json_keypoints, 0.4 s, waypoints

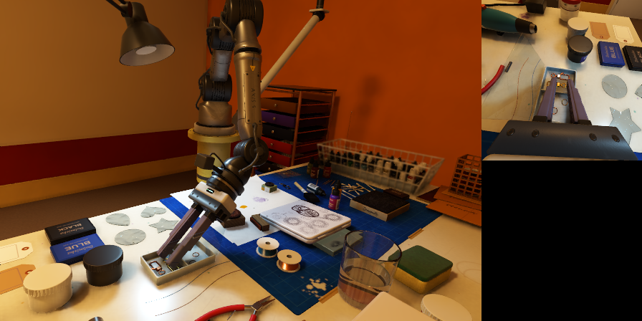R 383 -379 17, 2 -76 -65, -100 -3 0, 21. Camera 782 -596 327, -70 65 -29, 66 75 6
{"arm": {"points": [380.5, -287.7, 94.3, 403.5, -378.5, 16.7, 362.7, -379.6, 16.6]}}

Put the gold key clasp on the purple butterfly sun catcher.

{"arm": {"points": [380.4, -287.6, 100.3, 400.9, -378.5, 22.7, 365.3, -379.5, 22.6]}}
